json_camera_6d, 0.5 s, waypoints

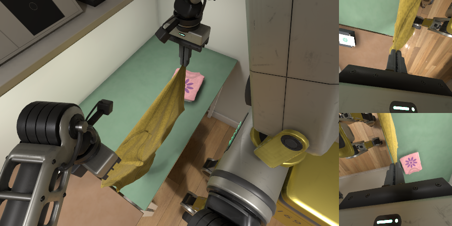R 47 -161 535, 2 51 86, -84 -46 29, 2. L -153 122 413, 2 51 86, 84 46 -29, 2. Base. Camera 1595, -2 -51 -86
{"right": {"position": [0.047, -0.161, 0.535], "rotation": [-0.548, 0.727, -0.415, -0.837, -0.462, 0.294], "gripper": 0.002}, "left": {"position": [-0.153, 0.122, 0.413], "rotation": [0.547, -0.724, 0.420, 0.837, 0.463, -0.292], "gripper": 0.002}, "base": [0.000, 0.000, 0.000]}

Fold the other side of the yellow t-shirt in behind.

{"right": {"position": [0.063, -0.159, 0.529], "rotation": [-0.547, 0.726, -0.415, -0.835, -0.442, 0.328], "gripper": 0.000}, "left": {"position": [-0.138, 0.124, 0.407], "rotation": [0.547, -0.724, 0.420, 0.836, 0.443, -0.325], "gripper": 0.003}, "base": [0.000, 0.000, 0.000]}
